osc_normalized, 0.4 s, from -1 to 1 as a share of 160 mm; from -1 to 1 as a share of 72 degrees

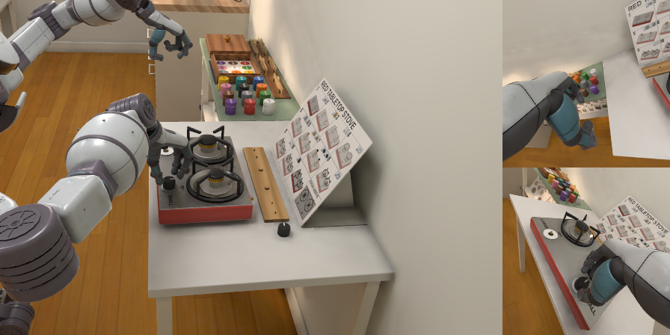R 615 -84 108, 0 0 -100, 82 57 0, 38, tips 21 29 153, 34 87 155, 9 87 154. L 643 415 242, 1 0 -100, -94 -34 -1, 30, tips 24 -23 134, 24 -93 136, 9 -54 92. Base. Camera 576 -1195 843, 19 82 -53, 98 -18 8

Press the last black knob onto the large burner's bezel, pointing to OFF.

[0.231, -0.111, 0.297, 0.001, -0.001, -0.010, 0.28, 0.000, -0.010, 0.000, 0.000, 0.010, 0.000, 0.000, 0.009, 0.003, 0.000, 0.000, 0.000, 0.000, 0.000, 0.000, 0.49, 0.000, 0.000, 0.000, 0.000, 0.000, 0.000, 0.000, 0.000, 0.000, 0.000, 0.000, 0.000]
